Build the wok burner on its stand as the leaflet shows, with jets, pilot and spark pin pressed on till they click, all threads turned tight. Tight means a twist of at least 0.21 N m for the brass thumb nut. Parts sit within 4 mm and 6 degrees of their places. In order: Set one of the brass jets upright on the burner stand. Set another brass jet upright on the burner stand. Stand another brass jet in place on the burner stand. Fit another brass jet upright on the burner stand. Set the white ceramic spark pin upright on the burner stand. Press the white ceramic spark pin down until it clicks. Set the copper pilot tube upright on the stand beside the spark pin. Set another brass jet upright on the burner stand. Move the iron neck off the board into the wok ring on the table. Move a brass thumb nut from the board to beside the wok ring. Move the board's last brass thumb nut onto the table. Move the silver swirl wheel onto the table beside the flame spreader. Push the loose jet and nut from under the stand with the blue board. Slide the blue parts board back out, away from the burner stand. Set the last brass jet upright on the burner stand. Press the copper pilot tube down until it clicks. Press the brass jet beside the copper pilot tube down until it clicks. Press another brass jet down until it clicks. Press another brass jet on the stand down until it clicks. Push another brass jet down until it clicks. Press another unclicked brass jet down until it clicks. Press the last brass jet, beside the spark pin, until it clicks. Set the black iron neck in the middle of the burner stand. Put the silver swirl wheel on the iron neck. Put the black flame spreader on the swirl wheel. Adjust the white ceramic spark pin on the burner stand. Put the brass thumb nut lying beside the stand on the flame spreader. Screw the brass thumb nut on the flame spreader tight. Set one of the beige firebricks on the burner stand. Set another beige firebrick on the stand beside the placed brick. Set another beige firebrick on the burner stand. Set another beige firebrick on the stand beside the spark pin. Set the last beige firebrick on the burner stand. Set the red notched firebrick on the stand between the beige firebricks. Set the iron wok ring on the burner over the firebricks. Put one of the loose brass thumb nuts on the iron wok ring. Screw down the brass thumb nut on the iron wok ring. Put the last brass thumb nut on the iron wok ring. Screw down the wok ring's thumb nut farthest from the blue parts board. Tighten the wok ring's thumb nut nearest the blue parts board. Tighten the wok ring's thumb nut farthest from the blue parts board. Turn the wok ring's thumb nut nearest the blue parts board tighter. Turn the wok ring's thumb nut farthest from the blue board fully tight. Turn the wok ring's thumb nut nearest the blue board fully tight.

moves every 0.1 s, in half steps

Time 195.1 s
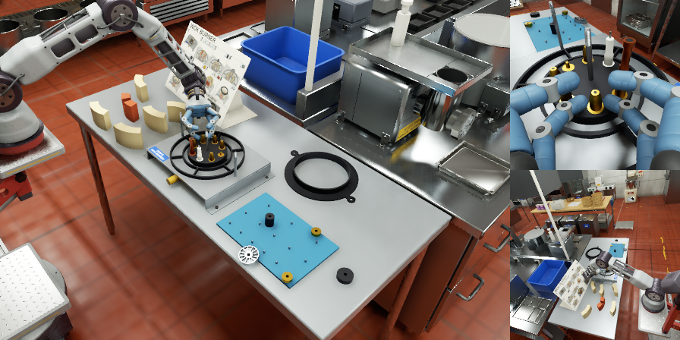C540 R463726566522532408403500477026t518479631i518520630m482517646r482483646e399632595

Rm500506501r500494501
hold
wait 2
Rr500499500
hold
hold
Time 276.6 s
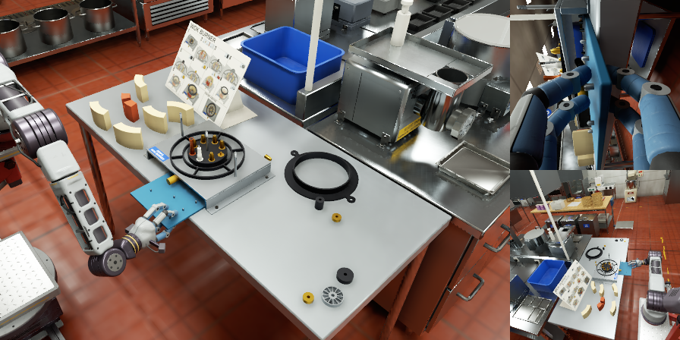C540 R443750492552513584493599490006t518490647i518512647m482512647r482487646e369671484

Rt500500499i500500499r500504501
Rt500500499i500500499m500500499r500504500
Rr500505500
Rr500503500
Rt500518491i500474487m500474487r500525486
Rt500534477i500454465m500454465r500545463
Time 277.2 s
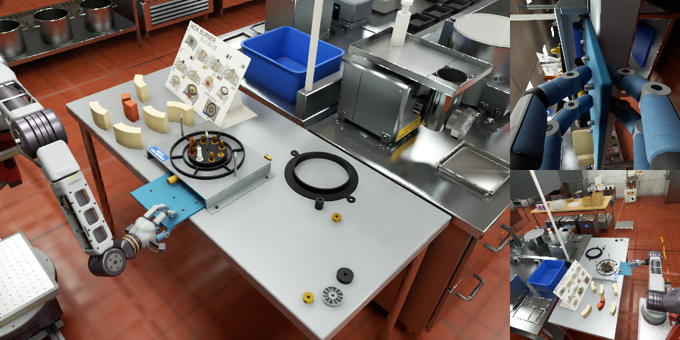C540 R443750492552512584493599490004t518491646i518511646m482511646r482492647e369671484

Rt500542464i500446444m500446444r500553442
Rt500540465i500447445m500447445r500552444
Rt500539466m500447446r500551445
Rt500539467i500447446r500551446
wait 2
R496502494
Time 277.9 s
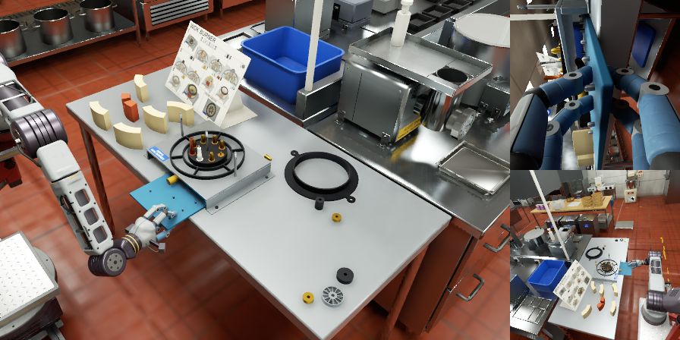C540 R443750492552512584493599490000t518494644i518510645m482510645r482494645e369671484

R489502489
R477502480
R464500468500502500500
R453500457
R446502450
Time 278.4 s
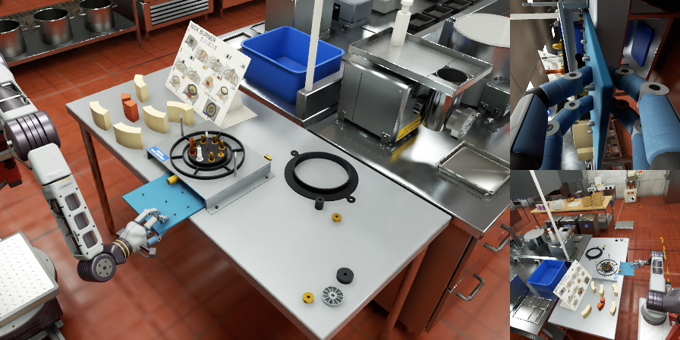C540 R437750487553512584494599490000t518494644i518510645m482510645r482493645e365671481

R440502442
R438500444
R440500446500502500500
R440500448
R442500448
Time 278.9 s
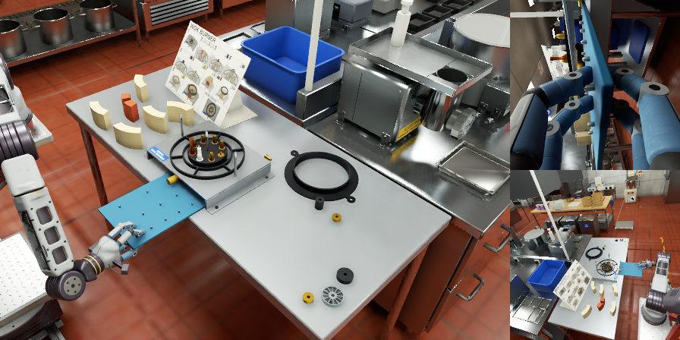C540 R422751473554512583494599490000t518494644i518510645m482510645r482494645e354673473

R444500448t500538468i500447445r500551447
R453500455
R461498465
R474498476
R483500485
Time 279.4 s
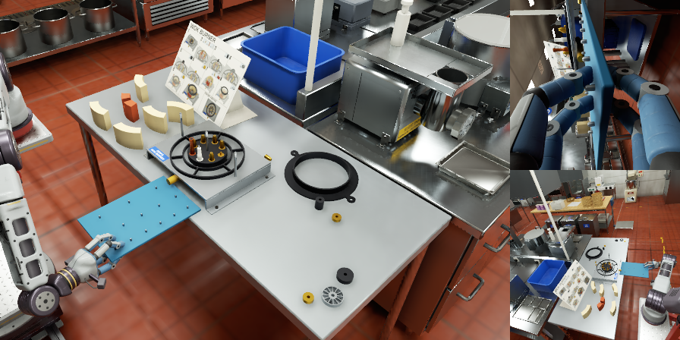C540 R409750461554512583494599490000t518494644i518510645m482510645r482494645e346676468

R492500495
hold
hold
hold
R502500496500502502500
R501500488500506502500t500538469m500447445r500551448
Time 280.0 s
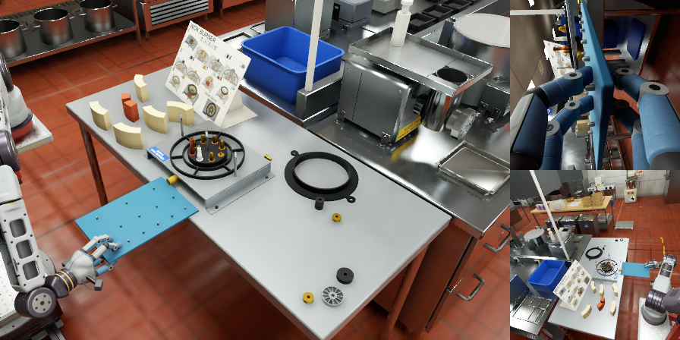C540 R408751460554512583493599490000t518494644i518510645m482510645r482494645e345677468

R500498476498514500500
R500498466498520500500
R501498456500526502500
R504500448502532500500
R508498447500538500500
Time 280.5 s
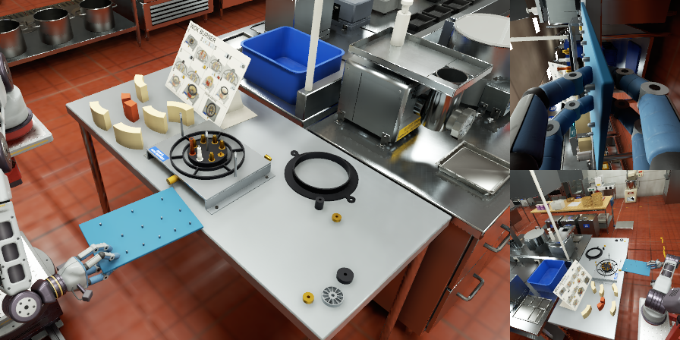C540 R410750450569512571491599491000t518494644i518510645m482510645r482494645e340675465

R513500451500540500500
R519498455500538500500
R523500460500536502500
R522498468500534502500
R518500475500530500500
